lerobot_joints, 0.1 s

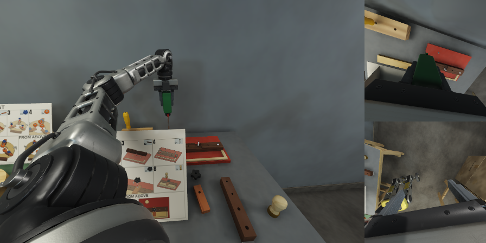R joints 11 137 4 86 137 -106 0, 301 -436 442, 0 0 -100, 0 -100 0, 110. L joints 120 74 -102 62 -91 108 -133, 404 585 265, 1 0 -100, 87 -50 1, 42. Torso joints 444. Base. Head 52 29. Camera 97 71 484, 54 69 -48, 78 -62 0
{"right_j1.pos": 10.8, "right_j2.pos": 137.4, "right_j3.pos": 3.6, "right_j4.pos": 86.1, "right_j5.pos": 137.3, "right_j6.pos": -106.0, "right_j7.pos": 0.0, "right_grip.pos": 100, "left_j1.pos": 119.7, "left_j2.pos": 74.0, "left_j3.pos": -102.3, "left_j4.pos": 61.9, "left_j5.pos": -90.6, "left_j6.pos": 107.6, "left_j7.pos": -133.0, "left_grip.pos": 38, "t1.pos": 443.8, "forward.pos": 0.0, "left.pos": 0.0, "turn_left.pos": 0.0, "pan.pos": 51.6, "tilt.pos": 28.8}

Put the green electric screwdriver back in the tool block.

{"right_j1.pos": 10.8, "right_j2.pos": 137.3, "right_j3.pos": 3.5, "right_j4.pos": 86.2, "right_j5.pos": 137.2, "right_j6.pos": -106.0, "right_j7.pos": -0.1, "right_grip.pos": 100, "left_j1.pos": 121.5, "left_j2.pos": 77.1, "left_j3.pos": -101.5, "left_j4.pos": 56.5, "left_j5.pos": -94.7, "left_j6.pos": 109.7, "left_j7.pos": -141.5, "left_grip.pos": 29, "t1.pos": 443.9, "forward.pos": 0.0, "left.pos": 0.0, "turn_left.pos": 0.0, "pan.pos": 51.6, "tilt.pos": 28.8}
